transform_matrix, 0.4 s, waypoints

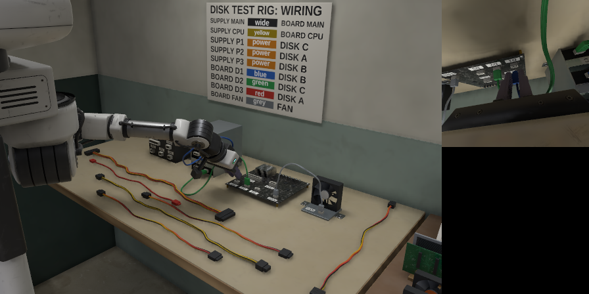R 818 62 49, 67 4 -74, -7 100 0, 15. Base. Camera -4 -715 549, 66 67 -34, 71 -70 0
matrix: -0.740 -0.067 0.669 0.818 -0.050 0.998 0.043 0.062 -0.671 -0.002 -0.742 0.049; gripper: 0.015
base: 0.000 0.000 0.000

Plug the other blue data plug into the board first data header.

matrix: -0.741 -0.059 0.669 0.818 -0.046 0.998 0.036 0.063 -0.670 -0.004 -0.743 0.035; gripper: 0.000
